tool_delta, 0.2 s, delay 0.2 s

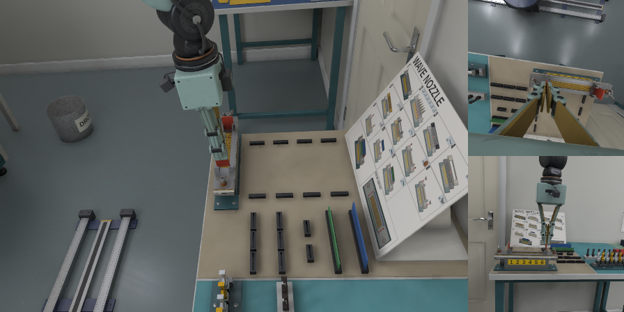R -88 617 700, 8 100 -1, 3 0 100, 2. Camera 766, -6 67 74, 100 9 0

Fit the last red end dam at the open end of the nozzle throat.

R496501504499508501498
